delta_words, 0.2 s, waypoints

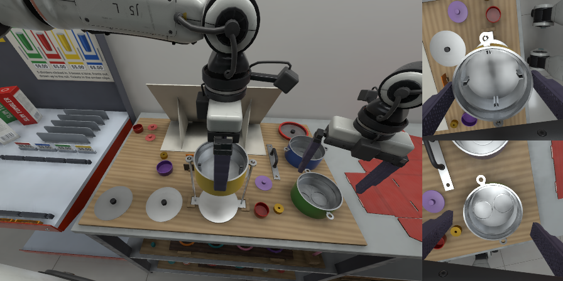R 313 389 253, 0 100 0, 89 0 -45, 128. L 22 302 243, 0 100 0, -6 0 -100, 122. Base. Head 13 45. Camera 530, 0 71 71, 100 0 0

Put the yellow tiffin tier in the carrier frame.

R right 0 L down 10 close 12
